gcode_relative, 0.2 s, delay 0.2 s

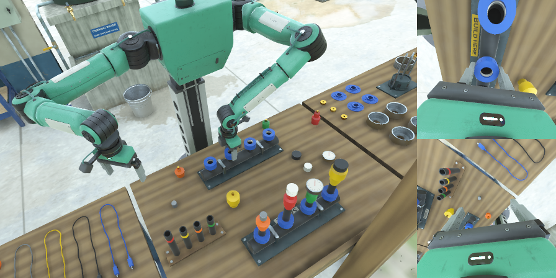R 489 -465 321, 0 0 -100, -71 -70 0, 110. L 430 -53 97, 0 0 -100, 100 -4 0, 52. Base. Camera 1093 -414 983, -64 26 -72, 48 87 -11

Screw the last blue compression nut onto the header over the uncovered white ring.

T2 G91 G1 X0.0 Y-0.1 Z0.0 A0.3 B0.2 C-0.4 S66.5
